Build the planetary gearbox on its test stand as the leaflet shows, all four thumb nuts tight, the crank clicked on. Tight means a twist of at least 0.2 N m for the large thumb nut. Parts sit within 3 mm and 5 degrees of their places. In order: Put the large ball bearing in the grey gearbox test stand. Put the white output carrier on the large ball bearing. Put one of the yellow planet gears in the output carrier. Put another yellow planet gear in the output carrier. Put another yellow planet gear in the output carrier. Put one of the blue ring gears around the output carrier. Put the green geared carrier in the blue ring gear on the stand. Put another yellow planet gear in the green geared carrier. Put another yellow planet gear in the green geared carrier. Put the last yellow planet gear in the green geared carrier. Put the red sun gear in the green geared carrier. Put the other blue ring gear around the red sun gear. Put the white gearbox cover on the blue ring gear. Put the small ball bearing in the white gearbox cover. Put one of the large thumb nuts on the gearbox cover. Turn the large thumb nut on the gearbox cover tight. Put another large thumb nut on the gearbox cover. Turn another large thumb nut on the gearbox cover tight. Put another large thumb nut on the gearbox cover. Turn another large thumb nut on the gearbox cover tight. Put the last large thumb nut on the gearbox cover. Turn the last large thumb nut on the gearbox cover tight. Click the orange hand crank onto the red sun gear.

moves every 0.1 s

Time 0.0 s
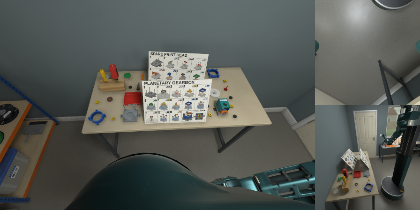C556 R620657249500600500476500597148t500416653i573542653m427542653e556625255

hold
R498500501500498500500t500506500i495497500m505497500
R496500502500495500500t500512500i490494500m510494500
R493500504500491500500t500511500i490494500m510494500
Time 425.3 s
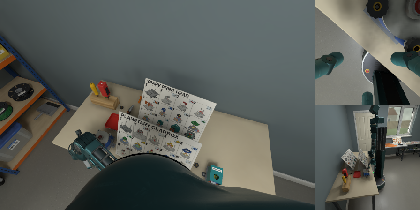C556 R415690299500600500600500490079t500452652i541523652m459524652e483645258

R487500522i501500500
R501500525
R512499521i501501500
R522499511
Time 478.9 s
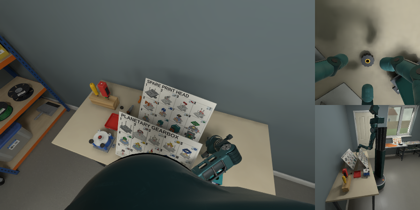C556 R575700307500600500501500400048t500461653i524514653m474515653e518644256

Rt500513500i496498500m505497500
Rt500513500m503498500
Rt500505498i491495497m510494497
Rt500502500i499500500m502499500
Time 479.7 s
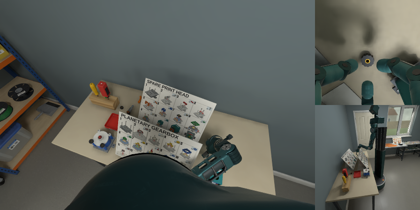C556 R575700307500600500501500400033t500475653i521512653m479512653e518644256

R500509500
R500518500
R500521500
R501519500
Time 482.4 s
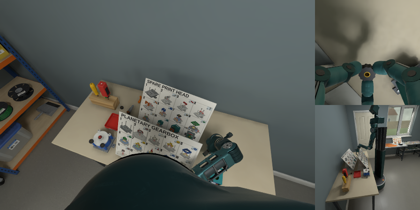C556 R575696310500600501506501400020t500482652i515509652m484509652e519644257

R496457527502486500500
R489459533502484500500
R480464534503484499500
R469469532503484499500
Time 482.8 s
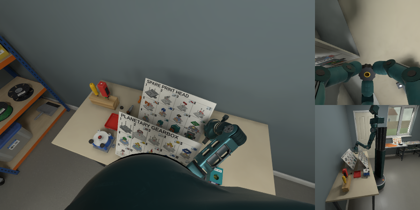C556 R568680323501600505528504404020t500482652i515509652m484509652e523642263

R461473529503484499500
R456478527501484499500
R453484526500484499500
R451489526499485500500
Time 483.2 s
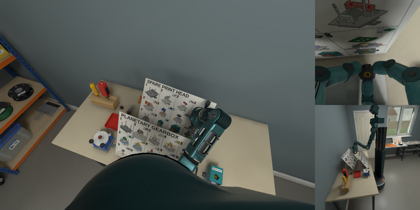C556 R550671335502600506550504414020t500482652i515509652m484509652e520641268

R451492525499485501500
R450492525499485501500
R450492525500485501500
R449492524500485500500
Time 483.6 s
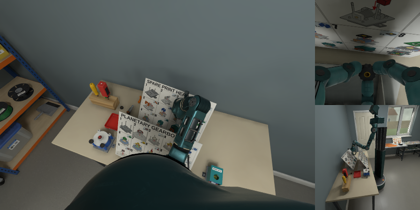C556 R529668345501600505567503426020t500482652i515509652m484509652e515640275

R449493523500486500500
R449494522499486500500
R449494522499486500500
R449494521500486501500
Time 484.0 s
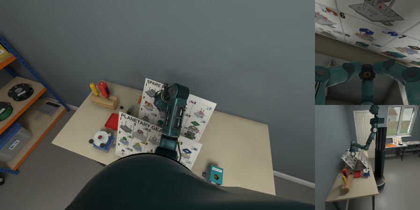C556 R507665354501600504581501442020t500482652i515509652m484509652e509638283

R448494521500486501500
R447495520500485500500
R448495519500485500500
R447495518500486500500
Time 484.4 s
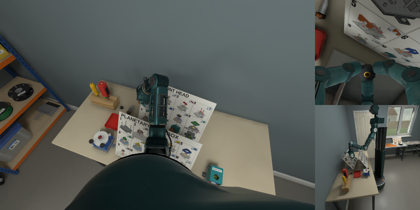C556 R488664361500600503591501458020t500482652i515509652m484509652e501633292

R447495517500486500500
R446495515500485500500
R446496513499485500500
R445498506499485500500
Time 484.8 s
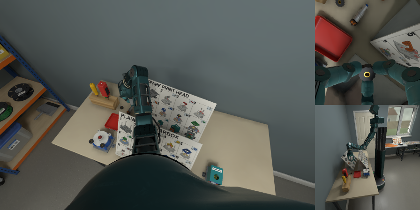C556 R462662368501600502598500481020t500482652i515509652m484509652e491626301

R445500499499484500500
R447502489500482500500
R451504479500482500500
R460509466500482500500
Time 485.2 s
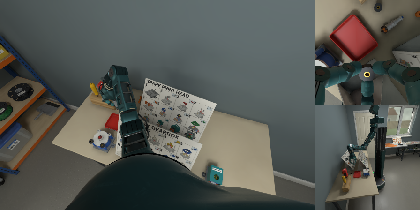C556 R443663363501600501600499503020t500482652i515509652m484509652e480621302

R470513456499483501500
R480517451499483501500
R486519451499483501500
R490524454499483500500m515490492
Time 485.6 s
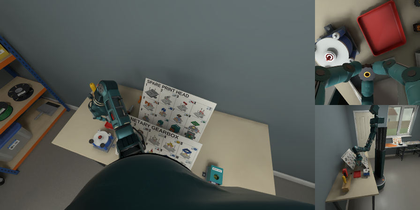C556 R432671342500600501595500531020t500482652i515509652m484509652e477630291

R493527459499484500500i485490492m515490492
R496525473499489500500m515490492
R498520486499494500500i485490492m515490492
R500512495i485490491m515490491
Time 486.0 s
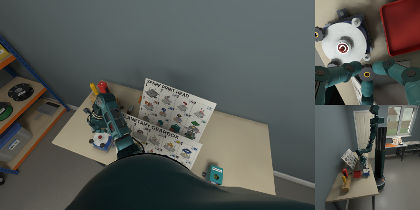C556 R431680332500600500590500544020t500482652i515509652m484509652e478635283

Ri485490491m515490491
R501500500500500501500i485490491m514490491
Ri485490492m514490492
R500500500i485490491m514490492
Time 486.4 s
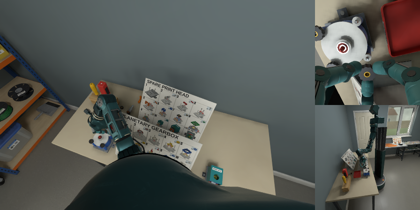C556 R431681331500600500590500544020t500482652i515509652m484509652e478635282

R500501500i485490491m514490492
R499507500i485490491m514490492
R500513500501500500500i485490491m514490492
R500514500i485490491m514490492
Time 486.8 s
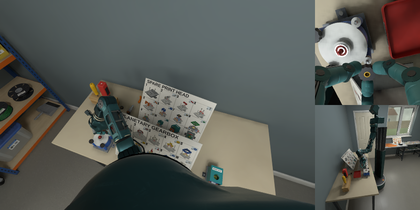C556 R431683331500600500590500544020t500482652i515509652m484509652e479636282

R500511500i485490491m514490492
R500509500i485490491m514490492
R500508500i485490491m514490492
R500505500i485490491m514490492
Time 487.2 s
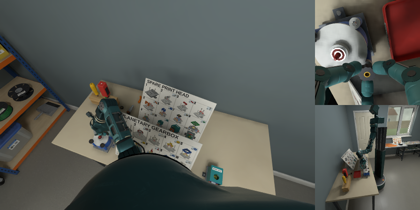C556 R431688331500600501590500544020t500482652i515509652m484509652e479636281

Ri485490491m514490492
Ri485490491m514490492
Ri485490491m514490492
R500500500i485490491m514490492
R501501500i486490491m514490492
R501503500500500501500i486490491m514490492
R500503500i486490491m514490492
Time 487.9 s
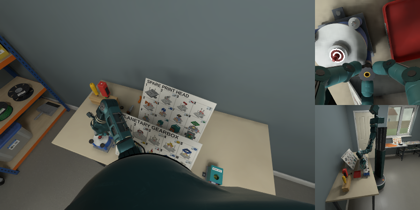C556 R431689331499600501590501544020t500482652i515509652m484509652e479636281

R500503500i486490491m514490492
R500503500i486490491m514490492
Ri486490492m514489492
R500501500i486490492m514489492
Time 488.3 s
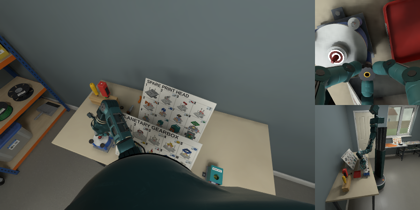C556 R431690331499600501590501544020t500482652i515509652m484509652e479636281

Ri486490492m514489492
Ri486490492m514489492
Ri486489491m514489492
Ri486489491m514489492
R500500500500500499500i486489491m514489492
R500501500499503499500i486489491m514489492
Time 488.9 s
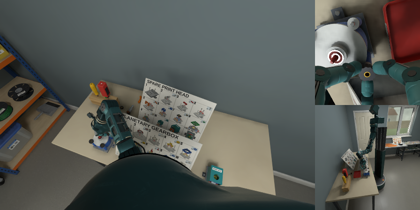C556 R431690331499600501590500544020t500482652i515509652m484509652e479636281

R500501500499518499500i486489492m514489492
R500501500499535500500i486489492m514489492
R500500500500544500500i486490492m514489492
R500501500500546500500i486490492m514489492
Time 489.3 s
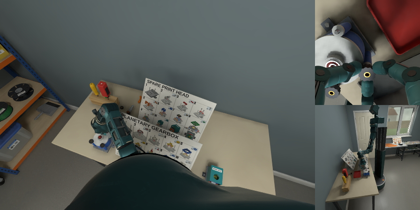C556 R431690332500600499600500504020t500482652i515509652m484509652e481639276

R500501500501546500500i486490492m514489492
R500500500501542500500i486489492m514489492
R499500500501527500500i486489492m514489492
Ri486489492m514489492
